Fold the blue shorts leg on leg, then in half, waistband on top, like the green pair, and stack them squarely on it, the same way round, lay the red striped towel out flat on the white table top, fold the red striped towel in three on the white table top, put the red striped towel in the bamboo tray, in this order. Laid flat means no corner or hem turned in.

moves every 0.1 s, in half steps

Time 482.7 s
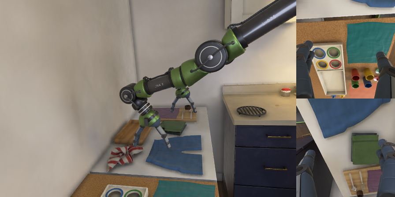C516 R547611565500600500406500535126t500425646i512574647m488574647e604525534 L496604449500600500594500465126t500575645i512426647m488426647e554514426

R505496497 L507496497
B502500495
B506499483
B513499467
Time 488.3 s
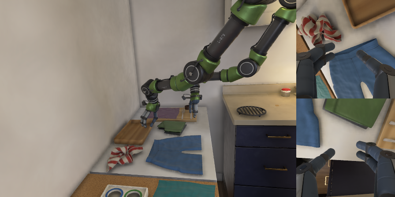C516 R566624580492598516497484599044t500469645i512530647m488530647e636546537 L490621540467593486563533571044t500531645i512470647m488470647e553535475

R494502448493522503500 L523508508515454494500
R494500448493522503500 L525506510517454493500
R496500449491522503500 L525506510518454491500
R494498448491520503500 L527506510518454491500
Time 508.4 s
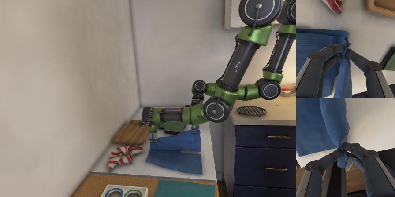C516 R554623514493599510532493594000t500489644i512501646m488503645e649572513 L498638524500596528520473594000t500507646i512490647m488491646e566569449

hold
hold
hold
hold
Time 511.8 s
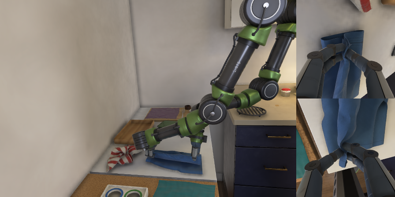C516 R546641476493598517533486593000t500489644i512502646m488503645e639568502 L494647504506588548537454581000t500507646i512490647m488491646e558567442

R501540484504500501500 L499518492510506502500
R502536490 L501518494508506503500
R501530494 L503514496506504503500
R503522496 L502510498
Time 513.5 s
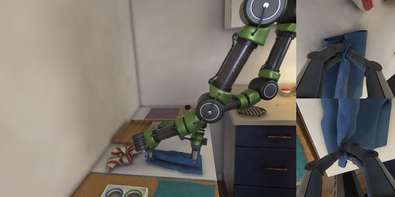C516 R546644476493598518533486593000t500489644i512502646m488503645e638568502 L493649504506587548541454579000t500507646i512490647m488491646e556566442

R509448530496500501500 L507474517485498504500
R511444534 L507472519485496504500
R512444538496500501500 L509472522483496503500
R513442543 L506470523484494501500
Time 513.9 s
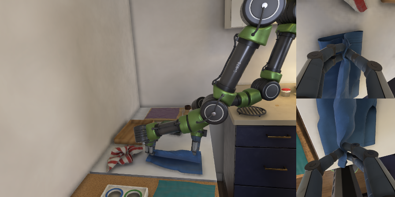C516 R547635482492599515533488594000t500489644i512501646m488503645e642569504 L494644507504592540540462584000t500507646i512490647m488491646e561568443

R513442547496500501500 L508470526484494501500
R514444553 L509470530486494502500
R515448557496500499500 L509472532486494502500
R515454559496500499500 L509474534486492502500
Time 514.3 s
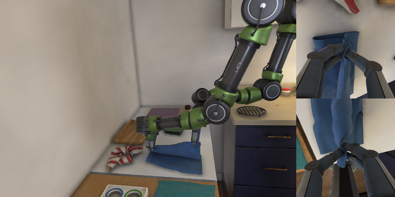C516 R549627490492599513533490594000t500489644i512501646m488503645e645571507 L495640511502595532537470588000t500507646i512490647m488491646e563568445

R517462559496500499500 L511478534484492501500
R516468561496498499500 L511482534483492503500
R516474563494498499500 L510484536483492503500
R516478565494500499500 L510486538485492504500
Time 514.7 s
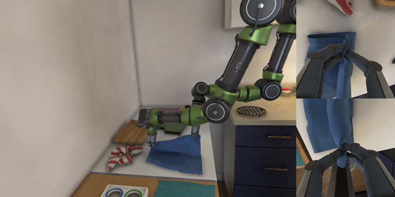C516 R551622499492599510532493594000t500489644i512501646m488503645e647571509 L496638517500597523534478592000t500507646i512490647m488491646e565569447

R516482565494500499500 L510488538486492502500
R516488565494500501500 L510490538486490502500
R516492563494500501500 L512494538486492502500
R515502557494500501500 L510498536488492502500
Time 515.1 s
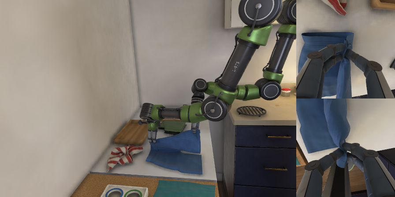C516 R553620509492599507532496595000t500489644i512501646m488503645e649572512 L497637522498599516529486594000t500507646i512490647m488491646e565568450

R514510551494500501500 L511504534489494502500
R513518545494500501500 L509508530489494502500
R510522538494500501500 L508510524491494503500
R508520528 L507508519494496501500
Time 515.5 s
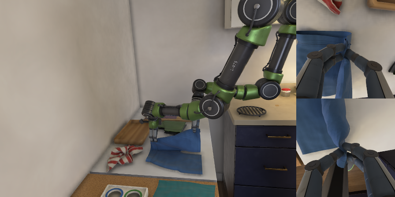C516 R555623516491600503532500595000t500489644i512501646m488503645e650572514 L498638527497599510526491596000t500507646i512490647m488491646e564567454

R507516521 L506508513496498501500
L505504509
L503502505
hold
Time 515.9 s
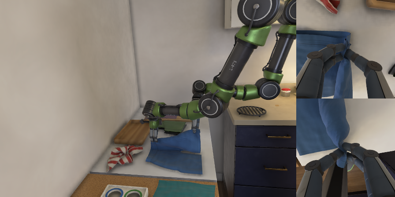C516 R555625518491600502532501595000t500489644i512501646m488503645e650572515 L499639528496600509526493596000t500506646i512490647m488491646e564566455

R502500500
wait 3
R501500492498498500500 L501498496
R501502484 L501498492
R496506473 L500500486498502500500
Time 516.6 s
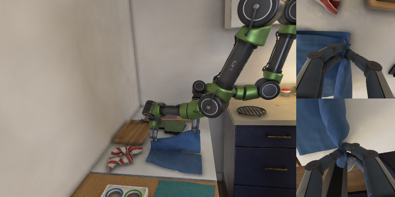C516 R555625518492600502531501595000t500489644i512501646m488503645e650572515 L499639528496600509526493596000t500506646i512490647m488491646e564566455

R494508463500498500500 L499502482
R492512452 L498504475498504502500
R491516446500496502500 L497506471498504502500
R489520442500496502500 L495506469498506502500
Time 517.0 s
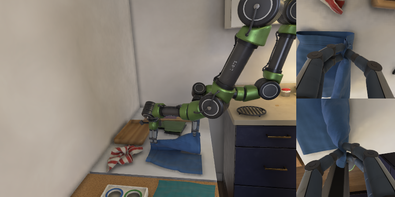C516 R553627511492600502531501595000t500489644i512501646m488503645e649572513 L498640525496600508528494596000t500506646i512490647m488491646e564567454

R490524440 L495506469498506502500
R490526440500496500500 L495508469498506502500
R492528440500496500500 L495510469496508501500
R491532442500496500500 L495512467496508501500
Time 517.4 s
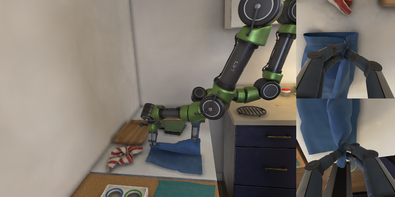C516 R552630503491600502529501596000t500489644i512501646m488503645e648571511 L497641521496600507530495595000t500506646i512490647m488491646e564567452

R491534444500496500500 L495514467496508501500
R491538444500496500500 L495516469496508501500
R493540446500496502500 L497516471496508501500
R494542450500496502500 L496518473496508501500
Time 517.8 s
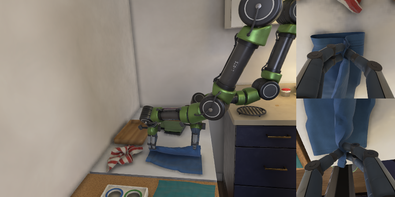C516 R550637493492600502526501596000t500489644i512501646m488503645e645571510 L496644515495600504535498594000t500506645i512490647m488491646e563567451

R493544454500494502500 L496518473496508501500
R494544461 L498520475496508501500
R494546465500494500500 L498520477
R497544469 L499520482498506502500
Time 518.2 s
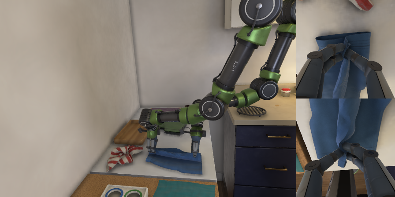C516 R548643487491600502524501597000t500489644i512501646m488503645e642570508 L495647511495600503538499592000t500506645i512490647m488491646e562567451

R498540473500496500500 L499518484498506500500
R499532480 L500514488
R500526486 L502510490498504500500
L501506494
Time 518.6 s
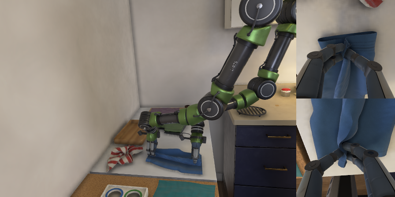C516 R548649483491600502522500598000t500489644i512501646m488503645e639568507 L495650509495600502541500591000t500506645i512490647m488491646e561566451

hold
hold
hold
hold
R503500496t500523487i500481488m500483490 L502498498t500473483i500522489m500519490
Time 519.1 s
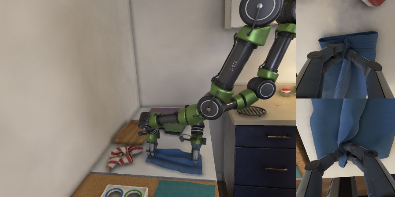C516 R547651483491600501522500598000t500489644i512501646m488503645e638568506 L494651508495600501542501591000t500506645i512490647m488491646e561566451

R501500494t500508495i500499496m500500497 L503498496t500492493i500506495m500504496
R501500492t500488501i500520500m500519501 L501498492t500515499i500488499m500487500
R501500492t500481502i500526500m500524501 L502498490t500523500i500481500m500481501
R502498490t500478503i500527501m500526502 L502498490t500525501i500479501m500480501
